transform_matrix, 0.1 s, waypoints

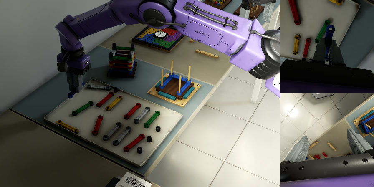R 359 8 1042, 0 0 -100, 0 100 0, 94. L 514 608 876, -1 4 -100, 78 63 2, 14. Base. Camera -454 886 1622, 69 -37 -62, -47 -88 0
right matrix: -1.000 0.000 -0.001 0.359 0.000 1.000 -0.002 0.008 0.001 -0.002 -1.000 1.042; gripper: 0.094
left matrix: -0.627 0.779 -0.014 0.514 0.778 0.627 0.042 0.608 0.041 0.015 -0.999 0.876; gripper: 0.014
base: 0.000 0.000 0.000

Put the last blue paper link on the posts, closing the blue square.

right matrix: -1.000 0.000 0.000 0.359 0.000 1.000 0.000 0.008 0.000 0.000 -1.000 1.042
left matrix: -0.935 0.354 -0.037 0.482 0.353 0.935 0.016 0.488 0.040 0.002 -0.999 0.905; gripper: 0.010
